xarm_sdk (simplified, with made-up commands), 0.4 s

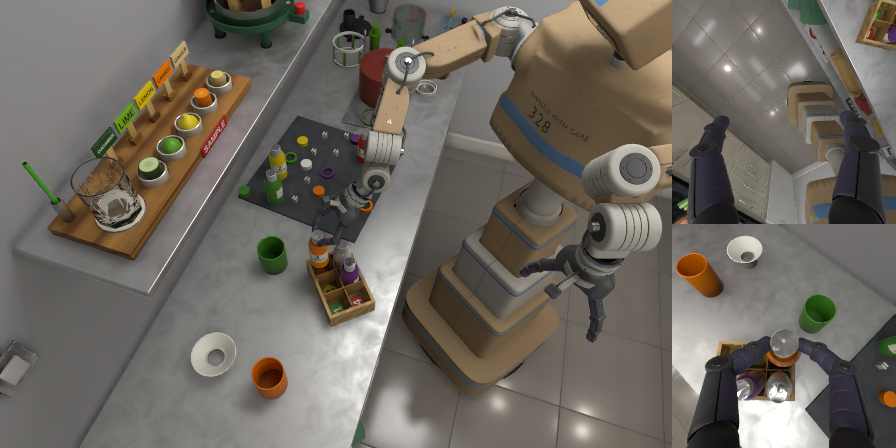R 633 -228 213, 63 -15 -77, -23 -97 0, 24, tips 0 -20 145, 0 20 146. L 455 280 488, 0 0 -100, 0 -100 0, 126, tips 0 75 146, 0 -74 147. Base. Camera 970 359 1260, -31 -47 -83, -82 57 -1
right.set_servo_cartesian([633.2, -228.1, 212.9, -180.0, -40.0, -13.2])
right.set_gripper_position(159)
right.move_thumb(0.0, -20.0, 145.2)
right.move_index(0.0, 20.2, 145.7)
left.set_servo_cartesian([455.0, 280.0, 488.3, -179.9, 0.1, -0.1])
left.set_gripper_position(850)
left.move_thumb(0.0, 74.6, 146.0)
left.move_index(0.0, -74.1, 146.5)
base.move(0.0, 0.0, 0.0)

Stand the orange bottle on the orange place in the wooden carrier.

right.set_servo_cartesian([628.8, -222.0, 186.2, -180.0, -40.0, -13.1])
right.set_gripper_position(60)
right.move_thumb(0.0, 2.7, 134.5)
right.move_index(0.0, -13.6, 129.1)
left.set_servo_cartesian([454.9, 280.2, 488.3, -179.9, 0.1, 0.0])
base.move(-0.1, -0.1, 0.0)
